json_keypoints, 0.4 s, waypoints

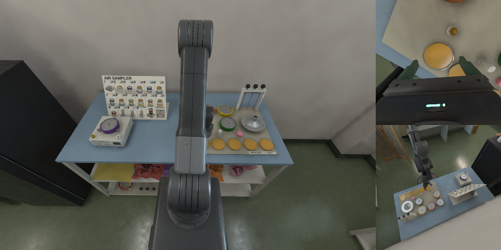R 441 -79 814, 0 0 -100, 71 -71 0, 105. Base. Head 1 49. Camera -90 1 1571, 65 1 -76, 2 -100 0
{"arm": {"points": [441.4, -79.2, 934.2, 397.3, -35.0, 814.2, 485.4, -123.5, 814.3]}, "base": [0.0, 0.0, 0.000], "head": [0.018, 0.859]}

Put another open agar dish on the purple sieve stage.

{"arm": {"points": [440.2, -79.5, 908.8, 396.1, -35.3, 788.8, 484.3, -123.7, 788.9]}, "head": [0.016, 0.859]}
